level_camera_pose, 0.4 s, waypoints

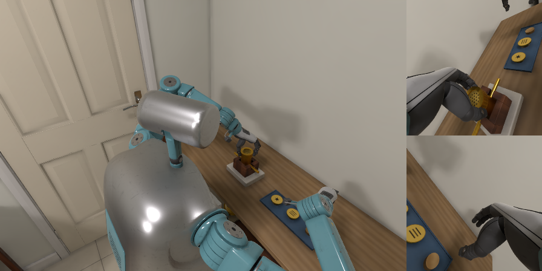R 402 709 524, 28 94 17, 66 -32 68, 65, tips 15 7 125, 21 87 125, 4 86 125. L 181 719 838, 1 100 0, -100 1 -9, 50, tips 14 -14 124, 22 -78 125, 4 -81 125. Base. Camera 1676, -2 59 81, 100 3 0
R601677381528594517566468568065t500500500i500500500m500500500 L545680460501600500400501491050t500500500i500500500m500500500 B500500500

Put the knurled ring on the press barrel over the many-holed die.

Rm500499500 L545680460500600500401500488053t500502500i500499500m500499500
